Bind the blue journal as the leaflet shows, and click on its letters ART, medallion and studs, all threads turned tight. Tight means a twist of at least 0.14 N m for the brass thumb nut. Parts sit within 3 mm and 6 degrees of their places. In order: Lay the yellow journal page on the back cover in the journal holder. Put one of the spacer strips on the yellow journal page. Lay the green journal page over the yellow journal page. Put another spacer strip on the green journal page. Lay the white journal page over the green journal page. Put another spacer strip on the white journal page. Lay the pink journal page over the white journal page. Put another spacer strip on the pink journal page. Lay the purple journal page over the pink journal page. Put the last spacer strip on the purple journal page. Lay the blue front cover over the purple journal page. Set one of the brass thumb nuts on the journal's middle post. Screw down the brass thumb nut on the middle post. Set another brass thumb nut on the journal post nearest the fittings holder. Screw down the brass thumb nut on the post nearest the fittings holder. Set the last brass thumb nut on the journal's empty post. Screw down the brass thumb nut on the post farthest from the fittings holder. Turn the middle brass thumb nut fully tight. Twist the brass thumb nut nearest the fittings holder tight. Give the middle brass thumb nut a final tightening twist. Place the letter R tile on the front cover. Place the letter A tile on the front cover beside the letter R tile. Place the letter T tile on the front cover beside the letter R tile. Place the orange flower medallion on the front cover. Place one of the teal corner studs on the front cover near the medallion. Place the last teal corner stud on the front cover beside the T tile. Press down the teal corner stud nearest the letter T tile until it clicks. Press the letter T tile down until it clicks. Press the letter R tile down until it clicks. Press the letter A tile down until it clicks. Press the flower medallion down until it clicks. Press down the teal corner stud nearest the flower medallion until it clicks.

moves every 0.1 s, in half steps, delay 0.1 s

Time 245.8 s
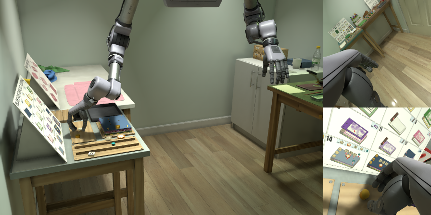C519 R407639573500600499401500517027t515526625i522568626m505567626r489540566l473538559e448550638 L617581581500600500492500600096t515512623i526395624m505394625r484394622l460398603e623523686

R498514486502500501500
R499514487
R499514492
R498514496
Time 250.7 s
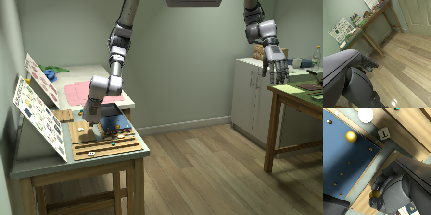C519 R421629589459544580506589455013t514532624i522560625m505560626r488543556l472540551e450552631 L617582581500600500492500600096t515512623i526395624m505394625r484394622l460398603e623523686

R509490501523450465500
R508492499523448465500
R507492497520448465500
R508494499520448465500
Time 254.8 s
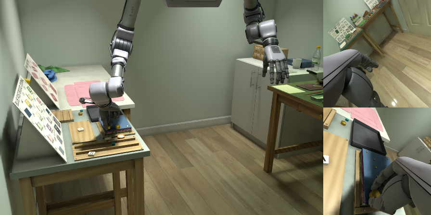C519 R440636577500600502520498598012t515532625i522560626m505560626r488543556l472540551e452554621 L617582581500600500492500600096t515512623i526395624m505394625r484394622l460398603e623523686

R496502502500588500500
R499502502498606499500
R499500502498616499500
R499500502498616499500
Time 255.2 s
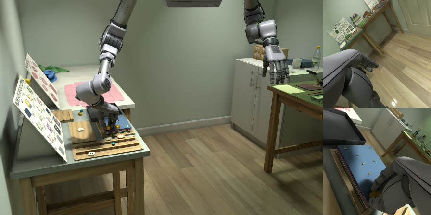C519 R439637578501600502578498563012t514532625i522559626m505560626r488543556l472540551e435546626 L617582581500600500492500600096t515512623i526395624m505394625r484394622l460398603e623523686

R500500500498618499500
R500500500498618499500
R502500501498618499500
R502502501498616499500
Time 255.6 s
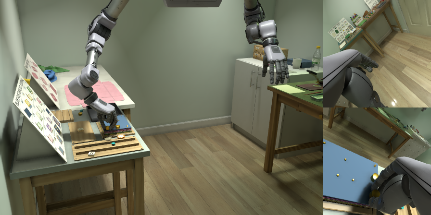C519 R440637578501600501598499481012t514532625i522559626m505559626r488543556l472540551e423533640 L617582581500600500492500600096t515512623i526395624m505394625r484394622l460398603e623523686

R500502500498604499500
R500502500499596502500
R502502501499584502500
R502500501497566500500
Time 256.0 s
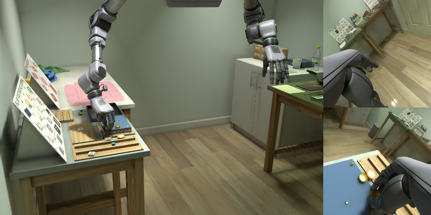C519 R440637578502600500558499419012t514532625i522560626m505559626r488543556l472540551e429531653 L617582581500600500492500600096t515512623i526395624m505394625r484394622l460398603e623523686

R500500500497556500500
R500502500499554502500
R500500500498552503500
R500500500498546503500
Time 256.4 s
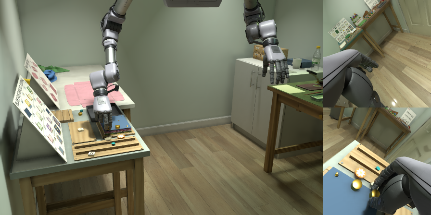C519 R440637577502600499519498402012t515532625i522560626m505559626r488543556l472540551e442535661 L617581581500600500492500600096t515512623i526395624m505394625r484394622l460398603e623523686

R500500500499542502500
R500500500500540500500
R500502500500538500500
R501500498499540502500
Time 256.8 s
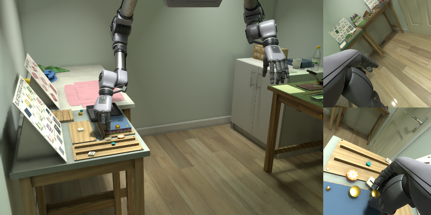C519 R440637577500600498484498401012t515532625i522560626m505559626r488543556l472540551e449537663 L617581581500600500492500600096t515512623i526395624m505394625r484394622l460398603e623523686

R501500498500544500500
R501502498500572500500
R500500497500600500500
R500500497500612500500
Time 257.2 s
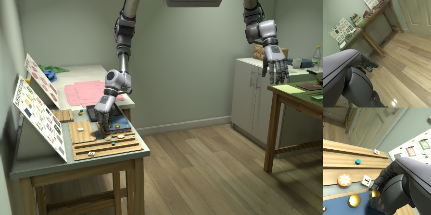C519 R440637577499600498445498416012t514532625i522559626m505559626r488543556l472540551e459542663 L617582581500600500492500600096t515512623i526395624m505394625r484394622l460398603e623523686

R498500499500616500500
R498500499502614501500
R498502499502616501500
R498502499502616501500
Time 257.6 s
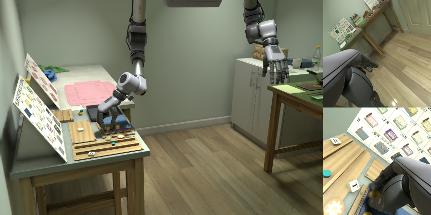C519 R440637577498600499401498488012t514532625i522559626m505559626r488543556l472540551e473551650 L617581581500600500492500600096t515512623i526395624m505394625r484394622l460398603e623523686

R498500499503616500500
R498500499503618500500
R500502500503612500500
R500500500503596500500
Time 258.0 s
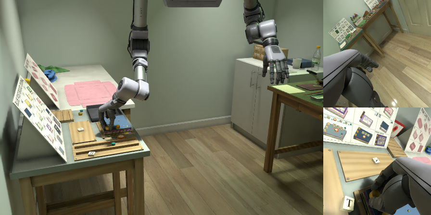C519 R439637577497600501433498574012t514532625i522559626m505559626r488543556l472540551e471557631 L617582581500600500492500600096t515512623i526395624m505394625r484394622l460398603e623523686

R500500500501576498500
R500500500501542498500
R500500500502514497500
hold
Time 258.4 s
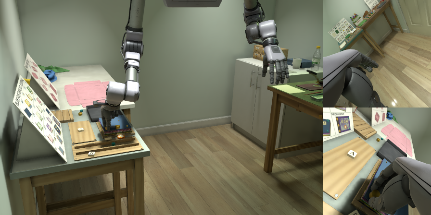C519 R439637577498600502463497593012t514532625i522559626m505559626r488543556l472540551e466558625 L617582581500600500492500600096t515512623i526395624m505394625r484394622l460398603e623523686

hold
Rt502511497i500494498m500495498
Rt501504499i500498499m500498499
Rt500499500i500501500m500501500
hold
Rt500499500i500501500m500501500
Ri500501500m500501500
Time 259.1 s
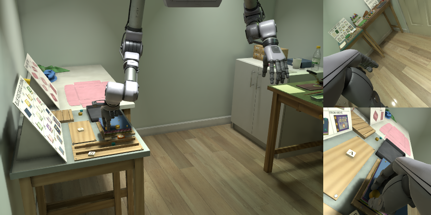C519 R439637577499600503463497593017t514530625i522562626m505561626r488543556l472540551e465558624 L617582581500600500492500600096t515512623i526395624m505394625r484394622l460398603e623523686

Rt500497500i500503500m500503500
Rt500495500i500504500m500505500
Rt500497500m500503500
Rt500500499r500498504l500498504
R500500500500496500500m500500499r500499505l500499504
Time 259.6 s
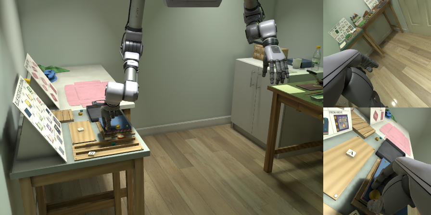C519 R439637577499600503463497593024t514527625i522565626m505565626r488542557l472540552e465558624 L617582581500600500492500600096t515512623i526395624m505394625r484394622l460398603e623523686

R500498500500472500500t501500500i500501500m500501500r500499505l500499505
R500496500498442499500t501500500r500499505l500499504
R503494500498414499500m500501500r500499505l500499504
R503494500498396499500r500499504
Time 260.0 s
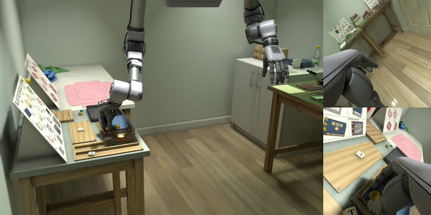C519 R439636577499600502431498572024t515527624i522566626m505566626r489541564l473538558e470557632 L617582581500600500492500600096t515512623i526395624m505394625r484394622l460398603e623523686

R502494501498384499500
R500496503498382499500
R502498501498386499500
R503498500498382499500
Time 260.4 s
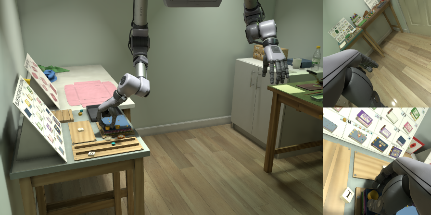C519 R440635577500600501400500495024t515527624i522566626m505566625r489540566l473538559e472551651 L617582581500600500492500600096t515512623i526395624m505394625r484394622l460398603e623523686

R500498500498380499500
R500498503497384498500
R500498503497386498500
R500500503500386497500
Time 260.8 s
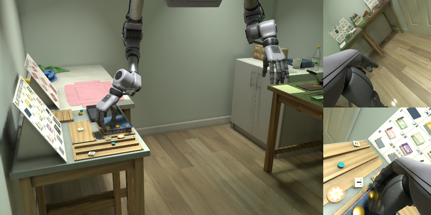C519 R440635578499600501449501414024t515527624i522566626m505566625r489540566l473538559e459541663 L617582581500600500492500600096t515512623i526395624m505394625r484394622l460398603e623523686

R500498500500410497500
R498496499497436498500
R498498499498446499500
R497500500500450500500
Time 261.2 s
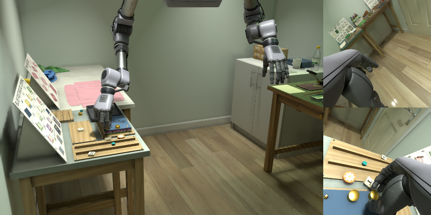C519 R440635578500600500491500400024t515527624i522566626m505566625r489540566l473538559e448536664 L617582581500600500492500600096t515512623i526395624m505394625r484394622l460398603e623523686

R500500500500448500500
R499500502500444500500
R500500500500440500500
R500500500501440498500
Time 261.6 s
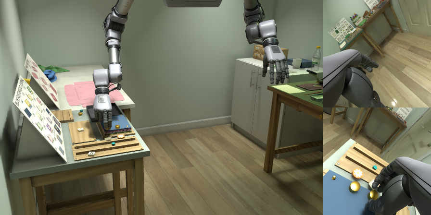C519 R440635578499600500532500405024t515527624i522566626m505566625r489540566l473538559e436532660 L617582581500600500492500600096t515512623i526395624m505394625r484394622l460398603e623523686

R502500501503432500500
R499500502503422500500
R500498500501416498500
R498498499501404498500
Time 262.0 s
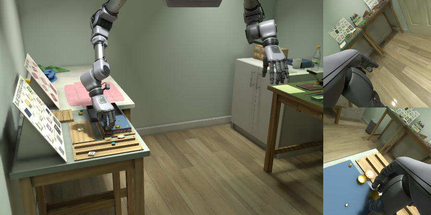C519 R440635578499600500577500437024t515527624i522566626m505566625r489540566l473538559e423529648 L617582581500600500492500600096t515512623i526395624m505394625r484394622l460398603e623523686

R497500500501390498500
R498500499503384500500
R498500499503384500500
R497502500503384500500
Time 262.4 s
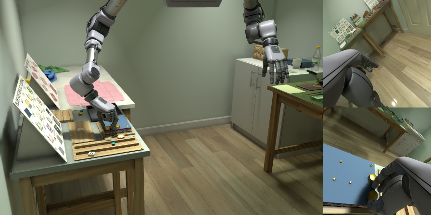C519 R440635578500600498599500515024t515527624i522566626m505566625r489540566l473538559e426538634 L617582581500600500492500600096t515512623i526395624m505394625r484394622l460398603e623523686

R497502500504384501500
R498504499503382502500
R500506497503384502500t500501500i500498499m500498500
R500504500502404504500t500503499i500497499m500498499
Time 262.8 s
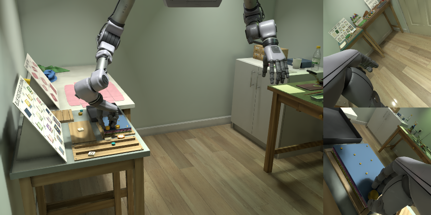C519 R439636577502600499552500585023t515527624i522566626m505566625r489540566l473538559e443551623 L617581581500600500492500600096t515512623i526395624m505394625r484394622l460398603e623523686

R500502500502424504500t500507499i500495499m500496499r500500498l500500499
R500502500502454504500t500502500i500498500m500498500r500500501l500499500
R501500498502484504500t500499500i500501500m500501500r500500501
R499500502t500503499i500498499m500499499r500500499
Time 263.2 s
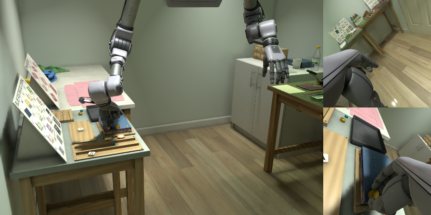C519 R439636577501600500518500598018t515530624i522563625m505563625r489540566l473537559e452555622 L617582581500600500492500600096t515512623i526395624m505394625r484394622l460398603e623523686

Rt501510497i500494498m500495498r500500497l500500498
Rt501513496i499493498m500494498
R500500500502502501500t501512497r500500497l500500497
R500500500500526500500r500500497
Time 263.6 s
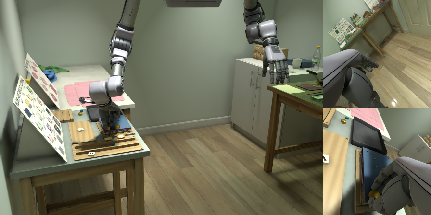C519 R439636577500600500521500598014t515532623i522562624m505561624r489540562l473537556e453555622 L617582581500600500492500600096t515512623i526395624m505394625r484394622l460398603e623523686

R500502503500556500500r500500497l500500498
R498502503500582500500r500500497l500500498
R500500503500604500500r500501497l500500498
R500500503500616500500
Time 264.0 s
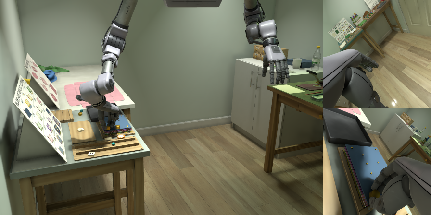C519 R439637577499600500577501564014t514533623i522561624m505561624r488541558l473537554e440549624 L617582581500600500492500600096t515512623i526395624m505394625r484394622l460398603e623523686

R500500503498618499500m500495499r500501498l500501498
R502500501498616499500
R502500501498616499500
R500500500498616499500t503511497m500495498r500501499l500501499
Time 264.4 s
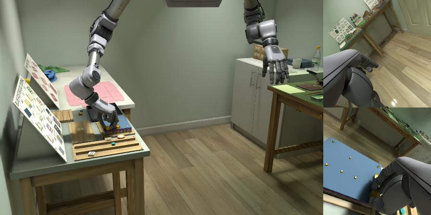C519 R440637578499600501600501493013t514533623i522561624m505561625r488541557l473538552e425536636 L617582581500600500492500600096t515512623i526395624m505394625r484394622l460398603e623523686

R500500500498614499500
R500500500497606500500
R500500500497596500500r500501499l500501499
R500500500497586500500
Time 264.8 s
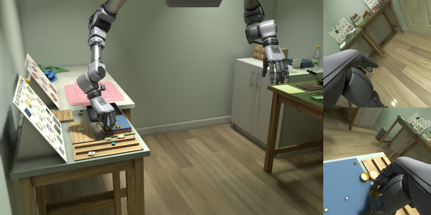C519 R440637578500600502560501420013t515533623i522562625m505561624r488543556l472540551e426530650 L617582581500600500492500600096t515512623i526395624m505394625r484394622l460398603e623523686

R500500500497574500500
R501500498497564500500
R501500498498560503500
R501500498498556503500
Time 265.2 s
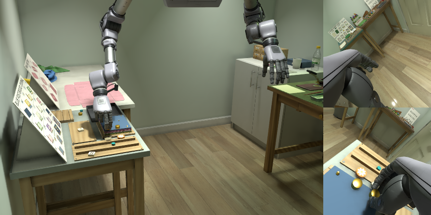C519 R440637578501600501521501402013t516533624i522562625m505561624r488543555l472540551e440534660 L617582581500600500492500600096t515512623i526395624m505394625r484394622l460398603e623523686

R501500498499552502500
R501500498499550502500
R501500498499550502500t501509497m500496498
R501500498499550502500
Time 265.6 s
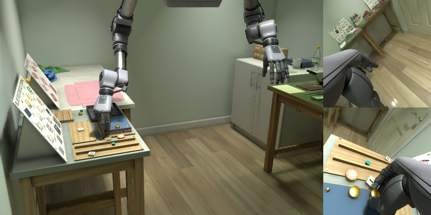C519 R440637578500600501478501402014t515533623i522562625m505561624r488543555l472540551e450538663 L617582581500600500492500600096t515512623i526395624m505394625r484394622l460398603e623523686

R501502498499570502500m500495498
R500500497500596500500t501506499i500496500m500497499
R500500497500612500500t501507498i500496499
R500500497499616502500t501509498i500495499m500496499
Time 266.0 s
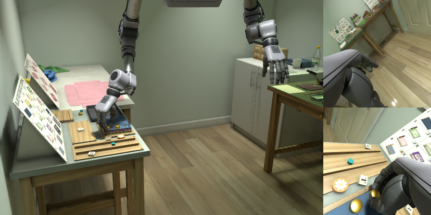C519 R440637577501600501427501432014t515532624i522561625m505561624r488543555l472540551e462543661 L617582581500600500492500600096t515512623i526395624m505394625r484394622l460398603e623523686

R500500497499618502500t501511496i500495498m500495498
R498500499502616501500t502512497
R498500499502618501500i500494499m500494498
R498500499502616501500t502512497
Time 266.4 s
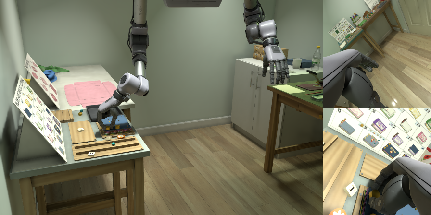C519 R440637577500600499401500513013t515533624i522561625m505561624r488543555l472540551e473553647 L617581581500600500492500600096t515512623i526395624m505394625r484394622l460398603e623523686

R497502500503616500500
R497502500503618500500
R499500502503604500500
R499500502501582498500
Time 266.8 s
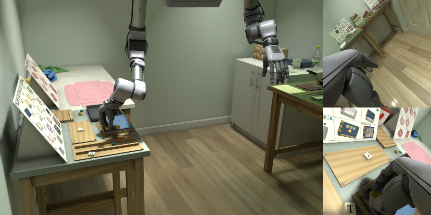C519 R439637577499600499449500586013t515532624i522561625m505560625r488543555l472540551e469557630 L617582581500600500492500600096t515512623i526395624m505394625r484394622l460398603e623523686

R500500500502552497500
R500500500502522497500
hold
Rt502508497i500496498m500497498
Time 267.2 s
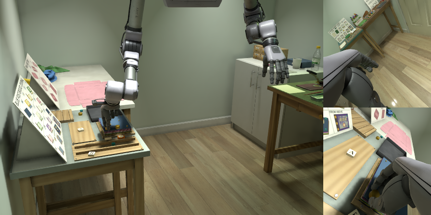C519 R439637577500600500463500593013t515532624i522561625m505560625r488543555l472540551e465557626 L617582581500600500492500600096t515512623i526395624m505394625r484394622l460398603e623523686

Rt501507498
Rt500503499i500498499m500498499
Rt500499500i500501500m500501500
R500498500500480500500t500499500i500502500m500502500
R500496500500450500500t500499500m500502500
